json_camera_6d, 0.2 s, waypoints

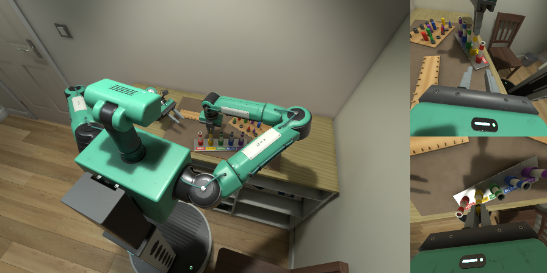R 30 -29 1146, 1 60 80, 96 21 -16, 11. L -140 -92 1205, 75 66 4, -56 66 -49, 30. Base. Camera 1044, -1 -60 -80
{"right": {"position": [0.030, -0.029, 1.146], "rotation": [0.266, -0.772, 0.577, 0.964, 0.210, -0.164], "gripper": 0.011}, "left": {"position": [-0.140, -0.092, 1.205], "rotation": [0.353, -0.344, -0.870, -0.563, 0.664, -0.491], "gripper": 0.030}, "base": [0.000, 0.000, 0.000]}

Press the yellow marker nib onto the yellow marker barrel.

{"right": {"position": [0.031, -0.025, 1.150], "rotation": [0.266, -0.770, 0.580, 0.964, 0.211, -0.163], "gripper": 0.000}, "left": {"position": [-0.140, -0.092, 1.205], "rotation": [0.354, -0.344, -0.870, -0.563, 0.664, -0.492], "gripper": 0.030}, "base": [0.000, 0.000, 0.000]}
